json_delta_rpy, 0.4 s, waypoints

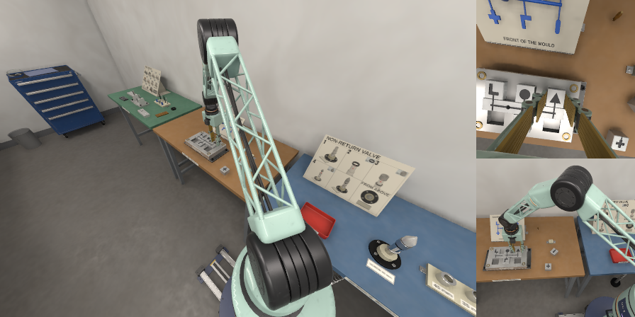R 817 -466 78, 0 0 -100, -100 0 0, 47. Camera 35 149 819, 49 -54 -69, -74 -67 0

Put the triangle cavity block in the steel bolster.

{"arm": {"position": {"x": 0.0, "y": 0.0, "z": -1.0}, "rotation": {"roll": 0.1, "pitch": 0.0, "yaw": 0.0}, "grip": 0.39}}
